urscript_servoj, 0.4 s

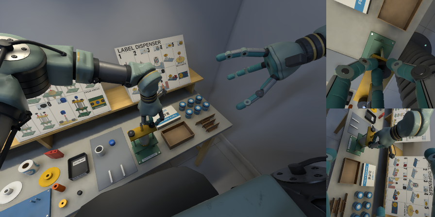R joints 27 126 -31 124 -23 56 146, 338 -330 1272, 38 71 -60, 90 -15 40, 142, tips 0 -82 147, 71 41 147, -71 41 147. L joints 106 -5 -116 87 -94 76 -54, 451 -102 1025, 2 -1 -100, -47 -88 0, 11, tips 0 19 149, 14 -5 147, 2 -5 139. Torso joints 464. Base. Camera 100 -32 1499, 64 -23 -74, -34 -94 0
servoj([0.4647, 2.1955, -0.5422, 2.1596, -0.3935, 0.9799, 2.5517]) # right
rq_move(0) # right
set_thumb([0.000, -0.082, 0.147]) # right
set_index([0.071, 0.041, 0.147]) # right
set_middle([-0.071, 0.041, 0.147]) # right
servoj([1.8432, -0.0947, -2.0200, 1.5235, -1.6363, 1.3181, -0.9364]) # left
rq_move(236) # left
set_thumb([0.000, 0.019, 0.149]) # left
set_index([0.014, -0.005, 0.147]) # left
set_middle([0.002, -0.005, 0.139]) # left
set_torso([0.464])
set_base([0.000, 0.000, 0.0000])

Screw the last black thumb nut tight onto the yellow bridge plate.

servoj([0.4668, 2.1963, -0.5434, 2.1605, -0.3932, 0.9802, 2.5515]) # right
servoj([1.8667, -0.0883, -2.0085, 1.5377, -1.6148, 1.3454, -0.9502]) # left
rq_move(230) # left
set_thumb([0.000, 0.022, 0.149]) # left
set_index([0.016, -0.006, 0.148]) # left
set_middle([0.000, -0.007, 0.140]) # left
